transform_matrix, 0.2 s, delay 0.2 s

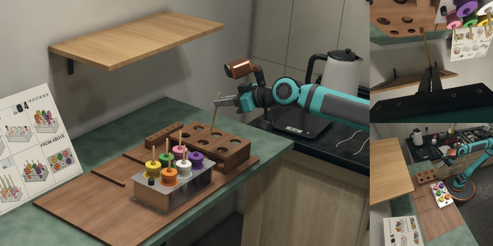R 512 187 1146, 83 44 -35, -49 87 -5, 5. Camera -778 1282 1885, 72 -54 -43, -58 -81 4
matrix: -0.283 -0.488 0.826 0.512 -0.214 0.872 0.441 0.187 -0.935 -0.051 -0.351 1.146; gripper: 0.005

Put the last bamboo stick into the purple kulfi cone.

matrix: -0.365 -0.480 0.798 0.476 -0.230 0.877 0.422 0.234 -0.902 -0.030 -0.430 1.164; gripper: 0.000
